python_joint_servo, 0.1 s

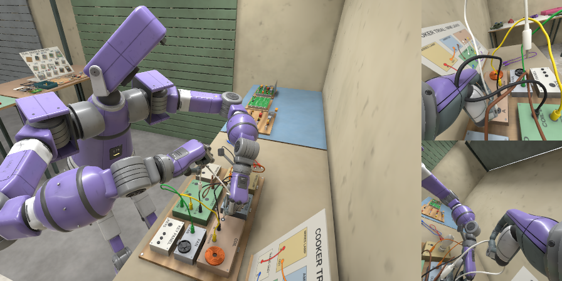R joints 106 41 -69 105 126 -33 -41, 491 65 308, 9 67 -73, 8 73 68, 0, tips 18 38 107, 19 51 108, 6 44 64, -10 42 57. L joints 102 60 -86 103 100 -45 0, 499 144 79, -22 -26 -94, -76 65 0, 0, tips 17 -36 107, 19 -53 109, 6 -45 63, -10 -43 56. Torso joints 401. Base. Camera 868 -306 694, -60 62 -50, 71 70 1
right.servo_j([1.854, 0.710, -1.196, 1.828, 2.197, -0.581, -0.723])
right.gripper.move(0.000)
right.move_thumb(0.018, 0.038, 0.107)
right.move_index(0.019, 0.051, 0.108)
right.move_middle(0.006, 0.044, 0.064)
right.move_ring(-0.010, 0.042, 0.057)
left.servo_j([1.782, 1.045, -1.496, 1.796, 1.745, -0.780, -0.004])
left.gripper.move(0.000)
left.move_thumb(0.017, -0.036, 0.107)
left.move_index(0.019, -0.053, 0.109)
left.move_middle(0.006, -0.045, 0.063)
left.move_ring(-0.010, -0.043, 0.056)
torso.move(0.401)
base.move(0.000, 0.000, 0.000)

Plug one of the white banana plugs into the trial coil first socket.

right.servo_j([1.855, 0.709, -1.197, 1.827, 2.197, -0.582, -0.721])
right.move_thumb(0.018, 0.044, 0.104)
right.move_index(0.020, 0.046, 0.105)
right.move_middle(0.006, 0.045, 0.063)
left.servo_j([1.777, 1.050, -1.501, 1.825, 1.720, -0.768, 0.027])
left.move_thumb(0.018, -0.042, 0.104)
left.move_index(0.020, -0.047, 0.105)
left.move_middle(0.006, -0.045, 0.062)
left.move_ring(-0.010, -0.042, 0.057)
